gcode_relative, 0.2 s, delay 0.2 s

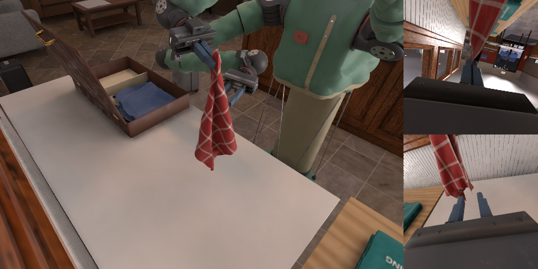R 620 -30 286, 95 19 -26, 20 -98 0, 30. L 748 21 475, 18 94 -29, -98 18 -1, 2. Base. Camera 1146 394 736, -52 -53 -67, -72 69 1

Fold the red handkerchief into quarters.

T1 G91 G1 X5.0 Y1.5 Z-1.8
T2 G91 G1 X0.0 Y0.0 Z0.0 A0.0 B0.0 C0.0 S1.6
